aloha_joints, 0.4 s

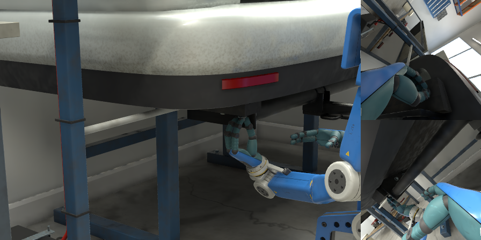R joints -26 18 -35 123 85 -15 7, 346 46 98, 12 99 0, 99 -12 0, 96, tips 15 -12 123, 21 106 124, 4 106 125. L joints 6 7 -22 76 46 97 98, 452 246 181, 0 0 100, -40 -92 0, 7, tips 16 -35 124, 24 -55 123, 7 -59 125. Torso joints 109. Base. Camera -427 1580 547, 62 -75 -22, -78 -63 -2
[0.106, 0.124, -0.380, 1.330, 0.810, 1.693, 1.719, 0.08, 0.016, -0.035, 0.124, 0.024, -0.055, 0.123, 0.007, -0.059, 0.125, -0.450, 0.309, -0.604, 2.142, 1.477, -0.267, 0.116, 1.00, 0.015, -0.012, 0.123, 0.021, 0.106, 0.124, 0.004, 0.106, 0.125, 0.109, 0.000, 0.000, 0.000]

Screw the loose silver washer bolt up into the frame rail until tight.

[0.166, 0.059, -0.304, 1.239, 0.782, 1.799, 1.594, 0.00, 0.016, -0.051, 0.118, 0.022, -0.051, 0.122, 0.006, -0.050, 0.121, -0.450, 0.309, -0.604, 2.142, 1.477, -0.267, 0.117, 1.00, 0.015, -0.012, 0.123, 0.021, 0.106, 0.125, 0.004, 0.106, 0.125, 0.109, 0.000, 0.000, 0.000]
